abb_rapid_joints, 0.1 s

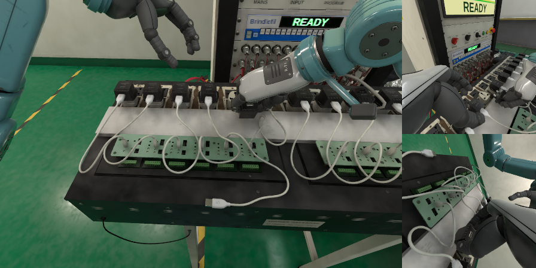R joints 97 44 -66 116 86 -65 -32, 530 -84 54, 44 3 -90, -7 100 0, 17, tips 15 25 124, 15 70 125, 6 44 63. L joints 87 26 -34 94 83 -86 41, 568 53 152, -29 -55 -78, -88 47 0, 52, tips 15 -13 124, 21 -80 126, 4 -80 125. Torso joints 160. Camera 214 3 325, 66 3 -75, 4 -100 0
T_ROB_R: MoveAbsJ [96.8,44.2,-66.2,115.9,86.5,-64.8,-31.7], vmax, fine, tool0;
T_ROB_R: g_MoveTo 17.1;
T_ROB_R: Set_thumb [14.6,25.2,124.3];
T_ROB_R: Set_index [15.0,70.2,125.3];
T_ROB_R: Set_middle [6.3,44.5,63.2];
T_ROB_L: MoveAbsJ [86.6,25.8,-34.5,93.6,82.6,-85.7,40.8], vmax, fine, tool0;
T_ROB_L: g_MoveTo 52.0;
T_ROB_L: Set_thumb [15.2,-13.3,124.5];
T_ROB_L: Set_index [21.1,-80.2,125.6];
T_ROB_L: Set_middle [4.2,-80.4,125.3];
Set_torso [160.2];

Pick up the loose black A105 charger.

T_ROB_R: MoveAbsJ [95.7,43.3,-64.5,111.6,94.8,-66.1,-45.7], vmax, fine, tool0;
T_ROB_R: g_MoveTo 1.9;
T_ROB_R: Set_thumb [19.6,66.3,106.2];
T_ROB_R: Set_index [22.2,29.3,106.5];
T_ROB_R: Set_middle [6.3,44.5,62.9];
T_ROB_L: g_MoveTo 51.7;
T_ROB_L: Set_thumb [15.4,-13.6,124.5];
T_ROB_L: Set_index [21.0,-80.5,125.6];
T_ROB_L: Set_middle [4.2,-79.9,124.8];
